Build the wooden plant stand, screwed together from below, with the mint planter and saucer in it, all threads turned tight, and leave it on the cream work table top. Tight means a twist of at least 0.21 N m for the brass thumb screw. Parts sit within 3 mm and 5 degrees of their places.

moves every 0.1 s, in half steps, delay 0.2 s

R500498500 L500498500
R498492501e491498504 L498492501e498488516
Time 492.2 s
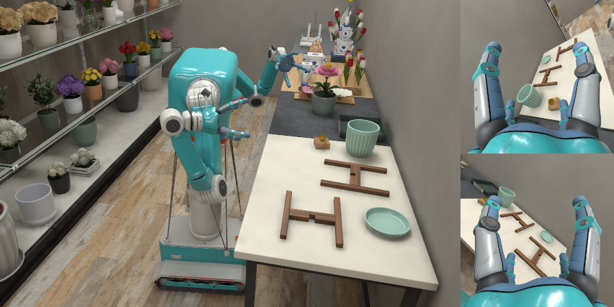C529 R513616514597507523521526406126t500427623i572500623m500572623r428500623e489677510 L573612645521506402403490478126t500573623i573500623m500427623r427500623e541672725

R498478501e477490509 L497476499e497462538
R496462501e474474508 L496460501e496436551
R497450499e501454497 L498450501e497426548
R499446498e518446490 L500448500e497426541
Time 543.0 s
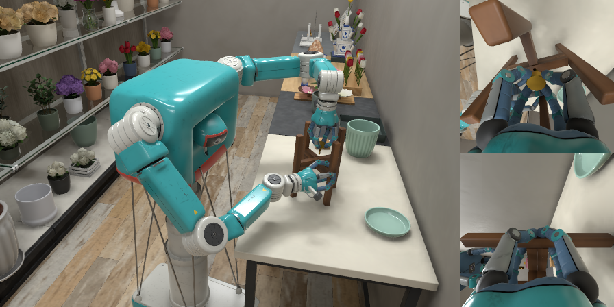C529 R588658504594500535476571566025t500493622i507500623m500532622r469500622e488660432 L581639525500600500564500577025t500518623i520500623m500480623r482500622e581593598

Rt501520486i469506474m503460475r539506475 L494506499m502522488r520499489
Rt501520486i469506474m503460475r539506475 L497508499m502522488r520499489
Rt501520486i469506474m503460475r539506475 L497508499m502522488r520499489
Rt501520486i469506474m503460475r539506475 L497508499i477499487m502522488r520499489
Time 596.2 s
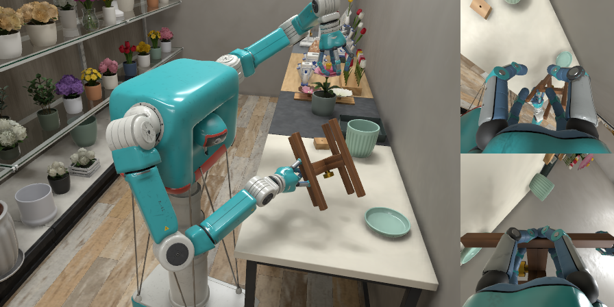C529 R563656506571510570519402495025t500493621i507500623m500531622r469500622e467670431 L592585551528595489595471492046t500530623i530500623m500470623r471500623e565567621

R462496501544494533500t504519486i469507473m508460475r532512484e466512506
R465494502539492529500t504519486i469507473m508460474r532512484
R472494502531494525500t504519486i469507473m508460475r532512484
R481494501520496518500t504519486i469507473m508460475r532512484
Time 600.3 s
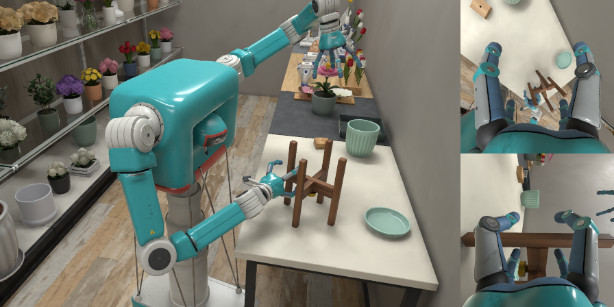C529 R553659507564499576553428455085t500456623i543500623m500555623r445500623e456674431 L592585551528595489595471492126t500573623i573500623m500427623r428500624e565567621

Rm500493500r507500500
hold
R497496499
R496496498
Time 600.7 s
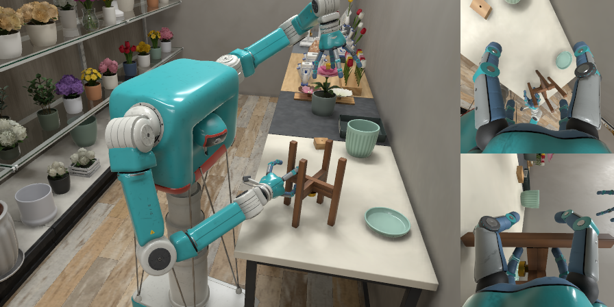C529 R553659506564499576553428455076t500456623i544500623m500546623r454500623e456674431 L592585551528595489595471492126t500573623i573500623m500427623r428500624e565567621

R489498488
R480498477
R467498466
R458496463
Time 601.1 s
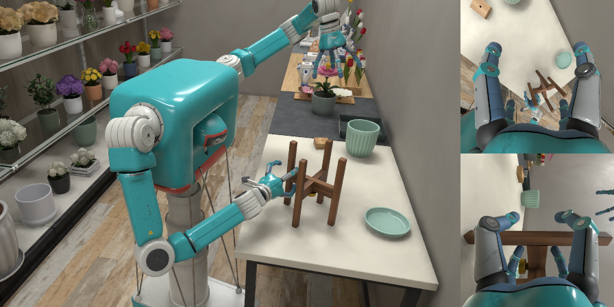C529 R551659505565499576553428455075t500456623i544500623m500544623r456500623e455673430 L592585551528595489595471492126t500573623i573500623m500427623r428500624e565567621

R444498463
R430498465
R428496469
R435496476
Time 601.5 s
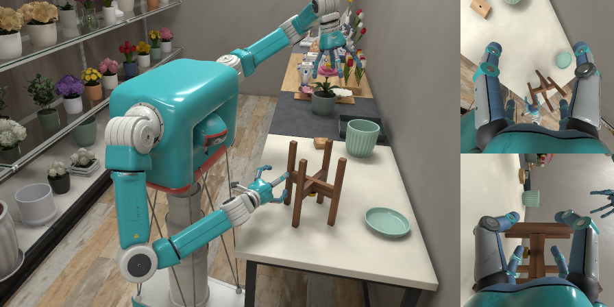C529 R541659497565499576553428455075t500456623i544500623m500544623r456500623e445672423 L592585551528595489595471492126t500573623i573500623m500427623r428500624e565567621

R455496484500498500500
R478496493
R493498497
hold
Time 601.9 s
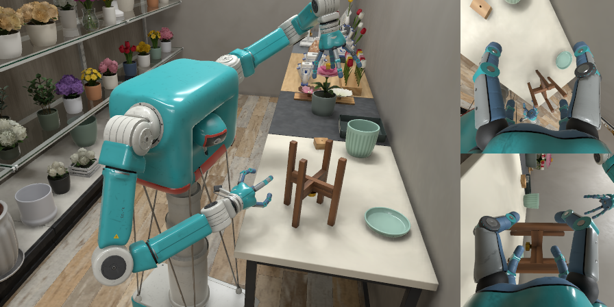C529 R529659492564499577553428455075t500456623i544500623m500544623r456500623e432668417 L592585551528595489595471492126t500573623i573500623m500427623r428500624e565567621

R498498501
hold
hold
B500500495
B500500483
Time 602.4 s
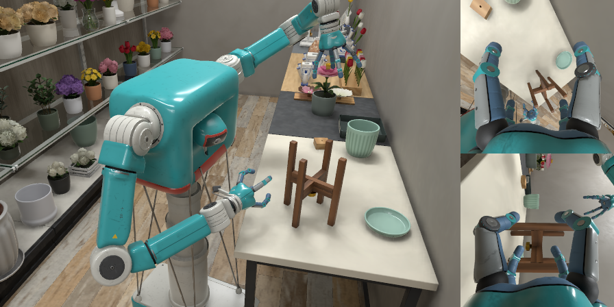C529 R529659492564499577553428455075t500456623i544500623m500544623r456500623e431667417 L592585551528595489595471492126t500573623i573500623m500427623r428500624e565567621

B500500465
R497498499 L497498499 B500499450
L501498497 B500498439
L502498496 B500497431
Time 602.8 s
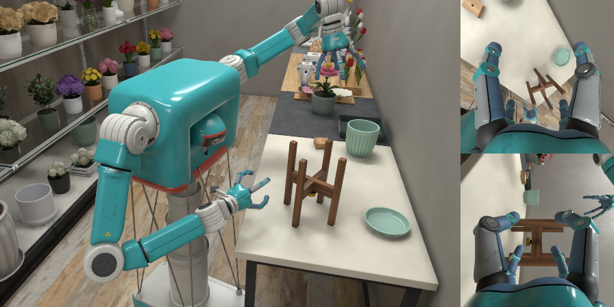C529 R527659488569499573550428452075t500456623i544500623m500544623r456500623e426668419 L593584543528595487595471486126t500573623i573500623m500427623r428500624e570567616

B500496428
R500498500500502500500 B500494430
B500492434
B501490443
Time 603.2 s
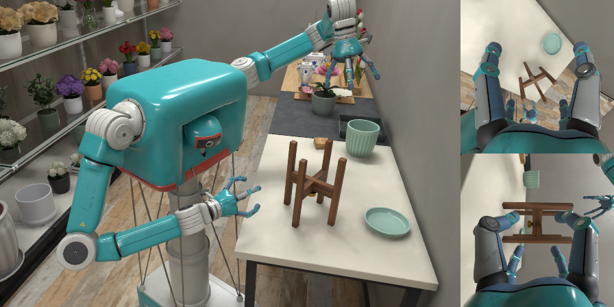C529 R519659478582499558540428443075t500456623i544500623m500544623r456500623e408667429 L596585519525595482590471468126t500573623i573500623m500427623r428500624e586567596

B501489456
B501487473
L498498504 B501486487
R499496503500498500500 L499498506
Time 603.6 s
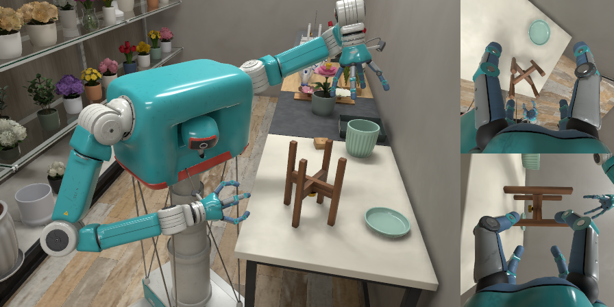C529 R513659471590499544530428438075t500456623i544500623m500544623r456500623e394668441 L594585500522595479584471455126t500573623i573500623m500427623r428500624e597567576

R499496503 L499496506
hold
hold
hold
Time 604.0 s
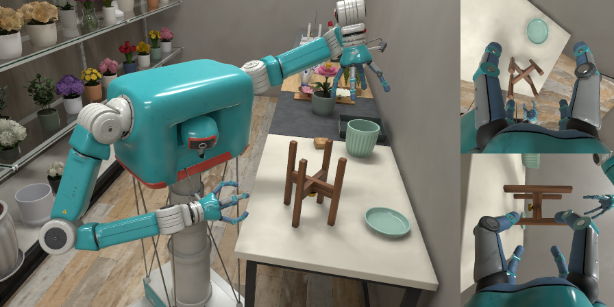C529 R512659471590499544530428437075t500456623i544500623m500544623r456500623e392667442 L594585499521595479584471454126t500573623i573500623m500427623r428500624e598567573

L500502500 B500500500
L504510499
L514534495499498498500
L525560490
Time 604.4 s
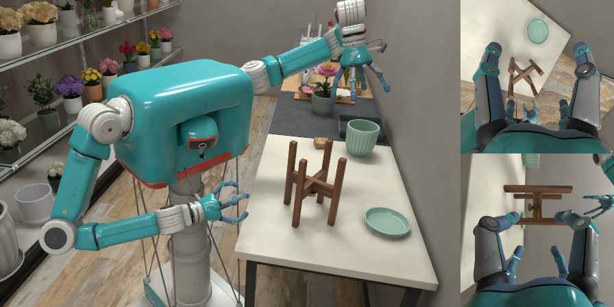C529 R512659471590499544530428437075t500456623i544500623m500544623r456500623e392667442 L594585499521595479584471454126t500573623i573500623m500427623r428500624e598567574

L535582484497498499500
L538592481496498498500
L540596480497496495500
L541598479
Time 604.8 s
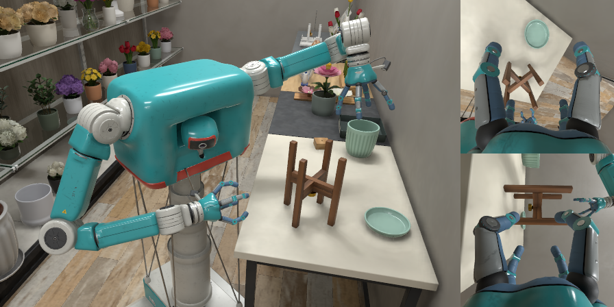C529 R512659471590499544530428437075t500456623i544500623m500544623r456500623e392667442 L599597496522595478584470455126t500573623i573500623m500427623r428500624e600572575

L540598477499498496500
L540598477
L539598476
L539598476503498501500e509536477
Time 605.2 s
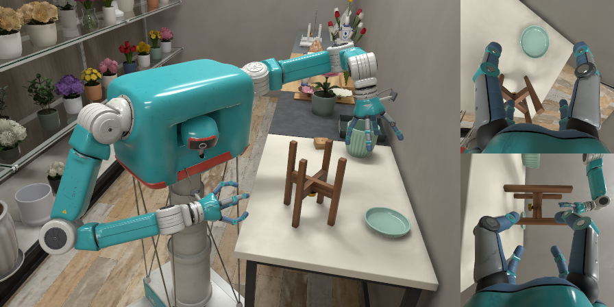C529 R512659470590499544530428437075t500456623i544500623m500544623r456500623e392667442 L609621490525594477584467457126t500573623i573500623m500427623r428500624e602581575

L539598476505498504500
L539596476508498509500
L537600477512498514500
L536598478514498517500
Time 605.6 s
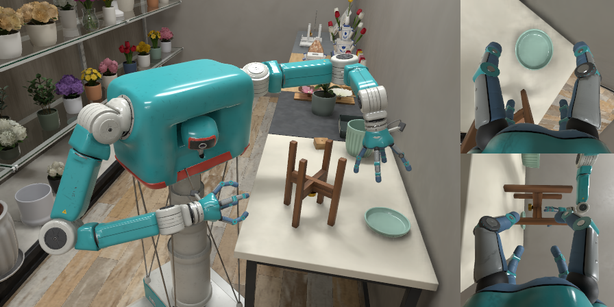C529 R512659470590499544530428437075t500456623i544500623m500544623r456500623e392667442 L617640485524595479585469457126t500573623i573500623m500427623r428500624e604589570

L533598477517496522500
L530592480519496524500
L524572486515498519500
L517550493512498514500
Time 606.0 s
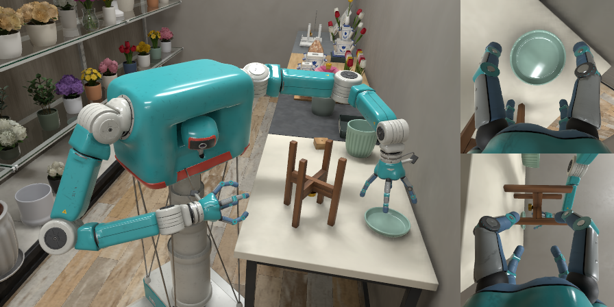C529 R512659470590499544530428437075t500456623i544500623m500544623r456500623e392667442 L625665480509599492589489457126t500573623i573500623m500427623r428500624e605601557

L508528497507500507500
L502512499
L501502502
hold
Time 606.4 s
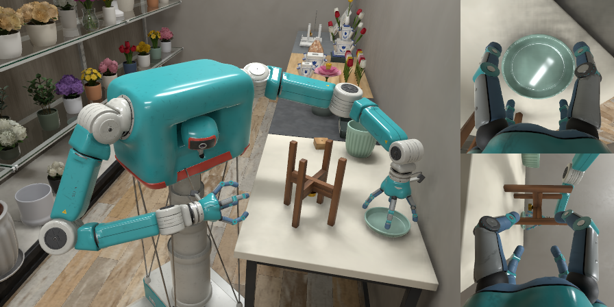C529 R512659470590499544530428437075t500456623i544500623m500544623r456500623e392667442 L628676478499600500590501456126t500573623i573500623m500427623r428500624e602609545

hold
hold
Lt500513493i509500495m500491495r492500496
Lt500514492r491500496
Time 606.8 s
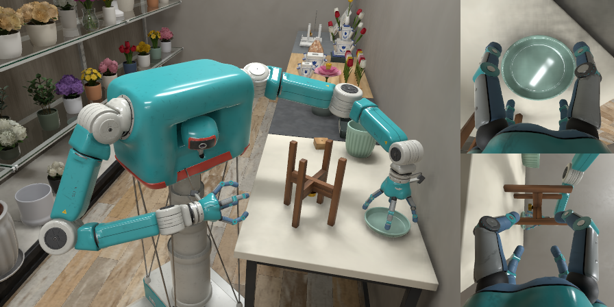C529 R512659470590499544530428437075t500456623i544500623m500544623r456500623e392667442 L628676478500600500590500456126t500573623i573500623m500427623r428500624e602609545

Lt500512492i509500495m500491495r492500496
Li509500495m500491495r493500496
Li507500496
Li506500497m500494497r495500497
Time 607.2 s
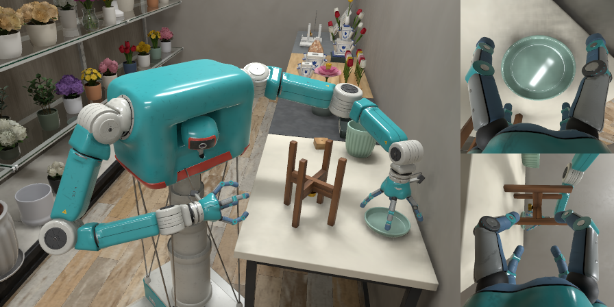C529 R512659470590499544530428437075t500456623i544500623m500544623r456500623e392667442 L628676478500600500590500457126t500587615i582500618m500418618r419500620e602609545

Li503500498m500497498r495500496
Lr496500497
hold
hold
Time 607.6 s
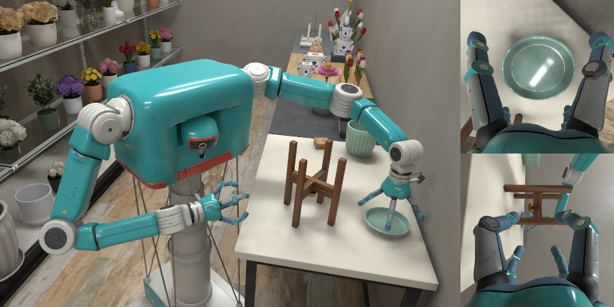C529 R512659470590499544530428437075t500456623i544500623m500544623r456500623e392667442 L628676478500600500590500457126t500588614i588500615m500411615r414500616e602609545

L498498501r499500499
L497500499
L496502498
L493504497
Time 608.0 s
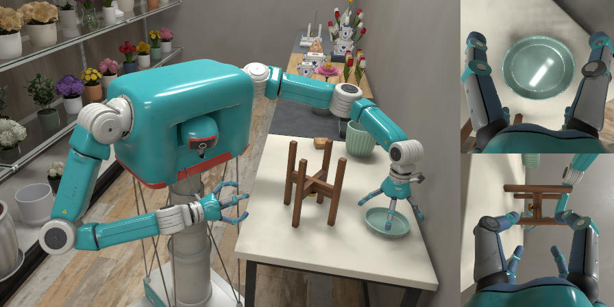C529 R512659470590499544530428437075t500456623i544500623m500544623r456500623e392667442 L628676478500600500590500457126t500588614i588500614m500411614r412500614e602609545

L493506497
L496508498
L497508499
L498508501
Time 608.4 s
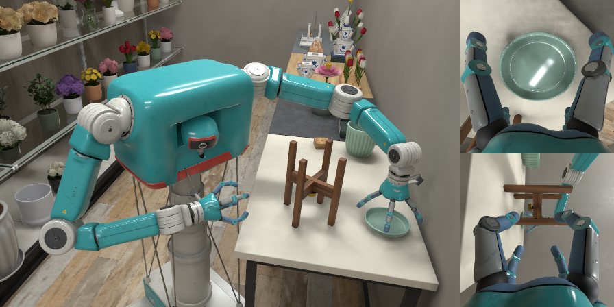C529 R512659470590499544530428437075t500456623i544500623m500544623r456500623e392667442 L627678477500600500590500457126t500588614i589500614m500411614r411500614e602610545

L498508501
L498508501
L498508501
L501508502
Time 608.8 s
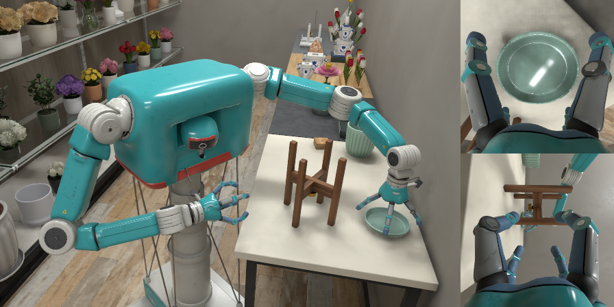C529 R512659470590499544530428437075t500456623i544500623m500544623r456500623e392667442 L627680477500600500590500457126t500588614i589500614m500411614r411500614e601611544

L501508502
L498508501
L498508501
L500504500
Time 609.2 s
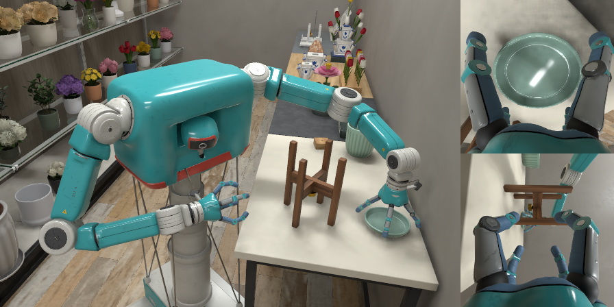C529 R512659470590499544530428437075t500456623i544500623m500544623r456500623e392667442 L627682477500600500590500457126t500588614i589500614m500411614r411500614e601612544

L500502500
hold
hold
L498496501
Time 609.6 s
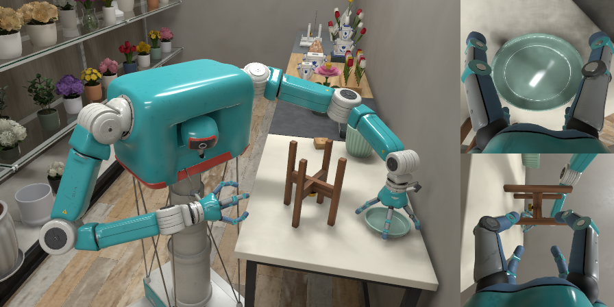C529 R512659470590499544530428437075t500456623i544500623m500544623r456500623e392667442 L627684477500600500590500457126t500588614i589500614m500411614r411500614e601613543

hold
Lt500479510i479500509m500521509r521500509
hold
Lm500517507r518500507
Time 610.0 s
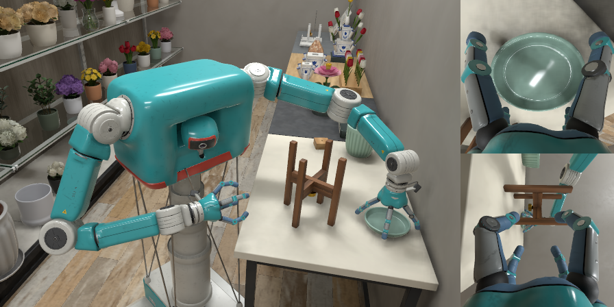C529 R512659470590499544530428437075t500456623i544500623m500544623r456500623e392667442 L627684477500600500590500457126t500588614i589500614m500411614r411500614e601613544

Lt500498502i495500502m500510502r506500502
Lt500496503i489500504m500510503r512500504
Lt500488505i478500506m500519505r522500506
Lt500479506i468500506m500528505r532500506
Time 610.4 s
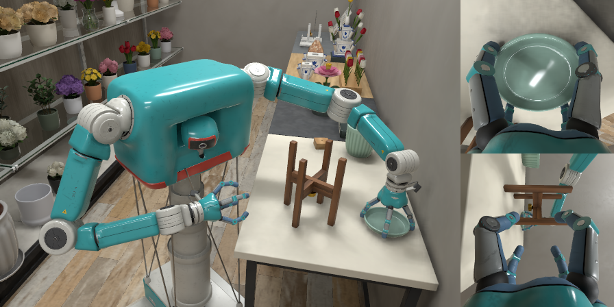C529 R512659470590499544530428437075t500456623i544500623m500544623r456500623e392667442 L627684477500600500590500457126t500574622i574500621m500429622r427500621e601613544

Lt500478506i467500506m500529505r533500505
Li467501505r532501505
Lt500479505i468501505m500529505r532501505
Li468501505r532501505
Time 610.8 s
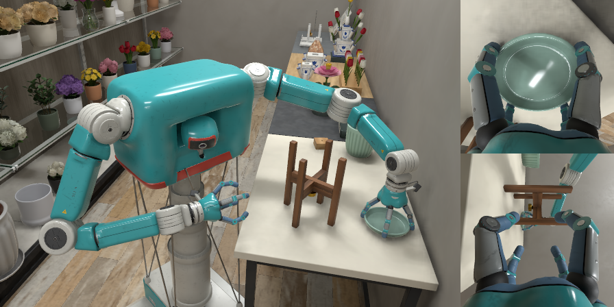C529 R512659470590499544530428437075t500456623i544500623m500544623r456500623e392667442 L627684477500600500590500457126t500574623i573500622m500430622r428500622e601613544

Li468501505r532501505
Li468502505r532502505
Li468502505r532502505
Li468502505r532502505
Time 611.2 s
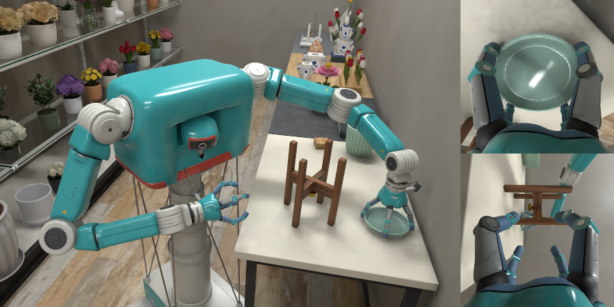C529 R512659470590499544530428437075t500456623i544500623m500544623r456500623e392667442 L627684477500600500590499457126t500573623i572500622m500430622r428500622e601613544

Rt500491500i509500500m500508500r492500500 L498498501i468502505r532502505
R500496500497498499500t500483500i517500500m500516500r483500500 L498494501i468502505r532502505
R501494502488492501500t500476500i524500500m500524500r476500500 L498484501i468503505r532503505
R504490502477484501500t500480500i522500500m500522500r478500500 L498466501500500500500i468503505r532503505
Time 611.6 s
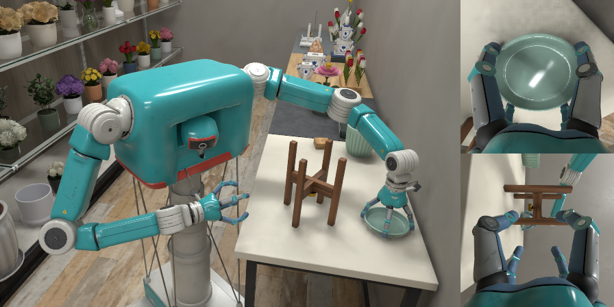C529 R512659470590499544530428438084t500451623i548500623m500548623r452500623e392667442 L627684477500600500590500457126t500573623i572500622m500430622r428500622e601613544

R506486501467476501500t500487499 L497444502499500498500i468503505r532503505
R508482497458472499500 L492428506496502498500i468503505r532503505
R510478493453472498500 L487418509492504496500t500480505i467503505r532503505
R510474490449474496500t500501500 L482410512491506494500i467504505r532504505
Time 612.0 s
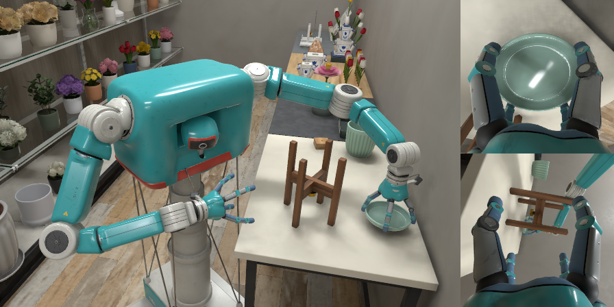C529 R513657471585507553536420453126t500428623i572500623m500572623r428500623e397664434 L627678478501600500590499457126t500573623i572500622m500430622r428500622e602610546

R513470487448478494500t500501500 L479408515491508494500i467504505r532504505
R514466481447482493500 L476408514492508491500i467504505r532504505
R516462477446488496500 L475408517492508491500i467504505r532504505
R516460474444490497500 L475408517492508491500i467504505r532504505
